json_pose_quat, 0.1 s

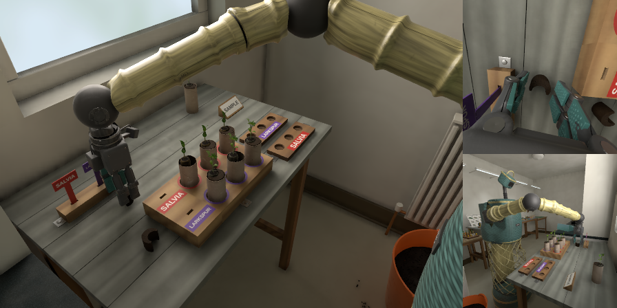R 819 165 895, 0 0 -100, -99 13 0, 52. Camera 258 434 1451, 49 -61 -62, -78 -62 0
{"arm": {"position": [0.819, 0.165, 0.895], "rotation": [0.000, 0.660, -0.751, 0.000], "gripper": 0.052}}

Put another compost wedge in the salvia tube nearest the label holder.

{"arm": {"position": [0.819, 0.165, 0.896], "gripper": 0.036}}
